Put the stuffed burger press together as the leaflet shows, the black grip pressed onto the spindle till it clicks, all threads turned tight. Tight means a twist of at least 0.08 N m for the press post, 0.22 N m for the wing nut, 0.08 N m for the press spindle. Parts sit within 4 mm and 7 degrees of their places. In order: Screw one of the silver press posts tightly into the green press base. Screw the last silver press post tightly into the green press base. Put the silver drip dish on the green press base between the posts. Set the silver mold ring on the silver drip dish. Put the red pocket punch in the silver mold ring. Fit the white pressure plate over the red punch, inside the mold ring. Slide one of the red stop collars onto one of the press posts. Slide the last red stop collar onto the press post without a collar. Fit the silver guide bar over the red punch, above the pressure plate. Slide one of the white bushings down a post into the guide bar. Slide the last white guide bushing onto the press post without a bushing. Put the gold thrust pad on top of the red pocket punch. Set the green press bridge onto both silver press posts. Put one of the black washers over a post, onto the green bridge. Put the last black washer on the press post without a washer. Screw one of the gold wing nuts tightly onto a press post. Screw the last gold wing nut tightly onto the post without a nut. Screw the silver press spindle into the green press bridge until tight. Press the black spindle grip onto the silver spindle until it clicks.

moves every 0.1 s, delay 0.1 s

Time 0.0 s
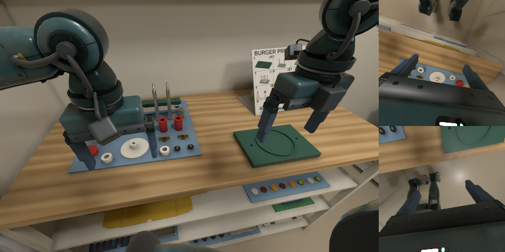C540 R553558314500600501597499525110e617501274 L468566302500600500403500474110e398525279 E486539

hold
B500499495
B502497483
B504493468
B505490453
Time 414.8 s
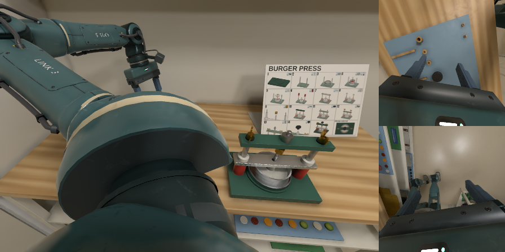C540 R590558182501600500531499405110e554501116 L465578381523596487448501414074e424516320 E572539

L461526522499474498500
L466531520500477498500e499510505
L472536518500481499500e500513507
L480542513500486499500e499521508
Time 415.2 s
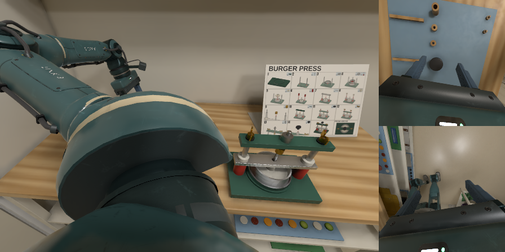C540 R590558182501600500531499405110e554501116 L448591390530595495484500401074e423520320 E572539

L488541508500491500500
L495528503
L500514501
L500506500501500500500
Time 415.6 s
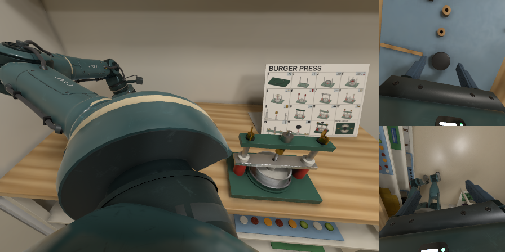C540 R590558182501600500531499405110e554501116 L443606393531595498495499400074e423528323 E572539

L500501500
hold
hold
hold
hold
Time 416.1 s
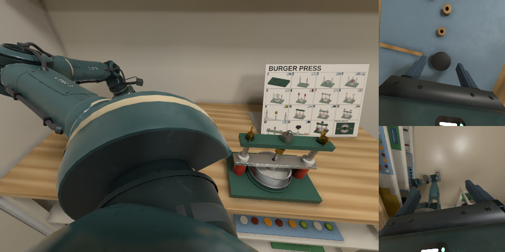C540 R590558182501600500531499405110e554501116 L443606393531595499496500400074e423529323 E572539

hold
L501506500
L501512500
L501515500
L500515500
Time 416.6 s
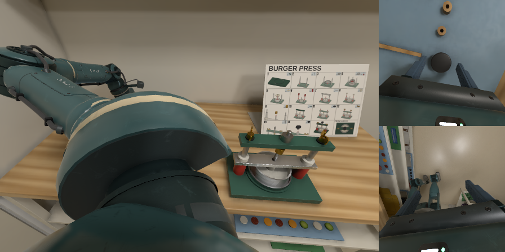C540 R590558182501600500531499405110e554501116 L444610393531595499496500400074e423530324 E572539

L500512500
L500508500
L500504501
hold
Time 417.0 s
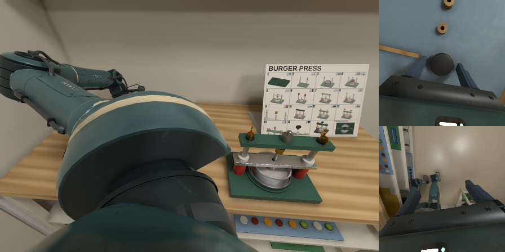C540 R590558182501600500531499405110e554501116 L444615393531595499495500400074e423532325 E572539

hold
L500500499500500501460
L500500499500500501460
L500500500500500500460
L500500500500500500460
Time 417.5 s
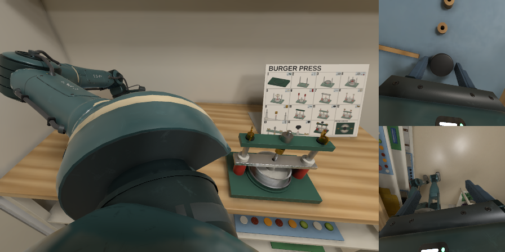C540 R590558182501600500531499405110e554501116 L444615393530595499495500400061e423532325 E572539

L500500500499500500460
L500500500499500500490
L500500500500500500490
L500500500500500500490
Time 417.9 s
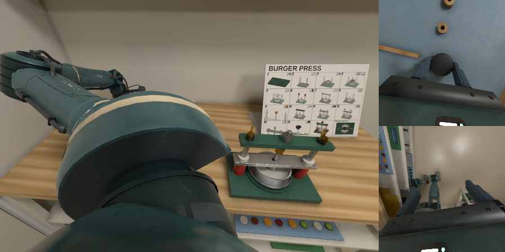C540 R590558182501600500531499405110e554501116 L444615393530595498496500400052e424532326 E572539

hold
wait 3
L500496500
L500491500
L500486500
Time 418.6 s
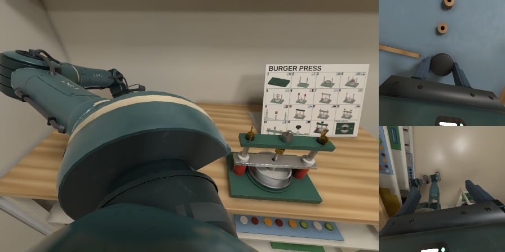C540 R590558182501600500531499405110e554501116 L444613393530595498496499400052e424532325 E572539

L500482500
L500484500
L500489500
L500494500
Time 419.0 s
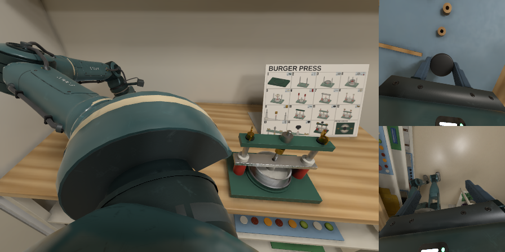C540 R590558182501600500531499405110e554501116 L444607393530595498496500400052e423528324 E572539

hold
hold
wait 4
L500488500
L501475500
